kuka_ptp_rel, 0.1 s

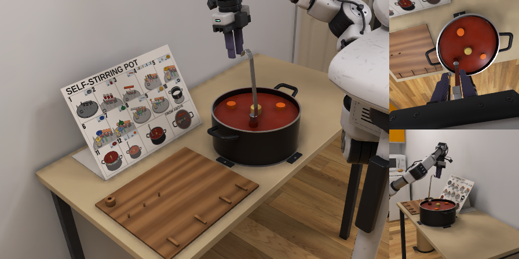R joints 49 120 -68 88 128 -116 -135, 665 25 331, -15 -1 -99, 14 -99 -1, 25. Torso joints 540. Base. Camera -193 831 835, 67 -50 -54, -63 -78 -6

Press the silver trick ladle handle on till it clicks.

PTP_REL {A1 -1.55, A2 0.69, A3 -1.92, A4 -2.49, A5 -0.46, A6 0.12, A7 -1.66}
GRIP(60.9)
